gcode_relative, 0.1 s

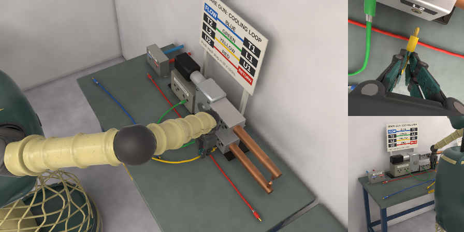R 778 -418 65, -1 0 -100, -1 -100 0, 9. Camera 228 -1034 1321, 34 54 -78, 85 -52 1

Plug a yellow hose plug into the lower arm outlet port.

G91 G1 X-0.1 Y-0.1 Z0.0 A0.0 B0.0 C0.0 S0.0
